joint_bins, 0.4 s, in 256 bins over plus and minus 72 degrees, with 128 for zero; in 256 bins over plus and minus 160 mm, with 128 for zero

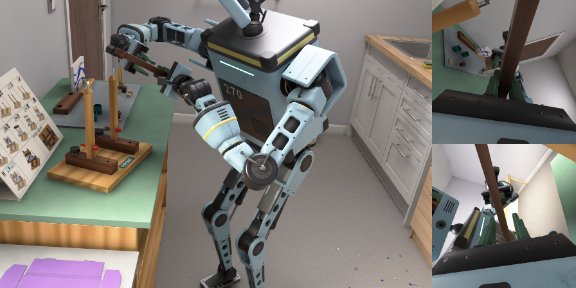R joints 139 91 -117 123 -10 58 -27, 355 -241 298, -1 99 -13, 50 -11 -86, 36. L joints 72 13 -54 121 70 -37 52, 365 -154 308, 0 -100 1, -49 1 87, 20. Torso joints 428. Base. Camera 1147 1027 765, -60 -66 -45, -77 64 8

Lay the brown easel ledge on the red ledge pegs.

130 135 139 125 97 146 151 83 125 118 138 119 106 123 154 3 128 128 128 128
